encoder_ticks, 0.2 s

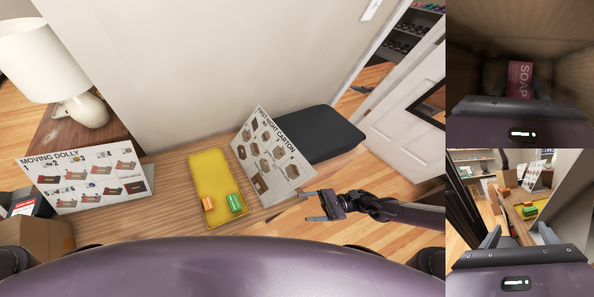R joints 64 77 -132 80 13 79 -145, 286 -327 132, -3 98 -21, 100 4 0, 80. L joints 63 90 -144 57 -22 11 23, 48 810 52, -22 35 -91, 84 54 0, 52. Torso joints 799. Base. Head 0 54. Camera 126 2 750, 58 0 -81, 0 -100 0
2774,2922,541,2960,2195,2950,402,80,2769,3072,408,2693,1802,2170,2310,52,799,0,0,2048,2049,2663

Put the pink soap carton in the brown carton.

2773,2922,541,2959,2196,2950,402,80,2742,3046,387,2680,1837,2184,2352,49,799,0,0,2048,2047,2663
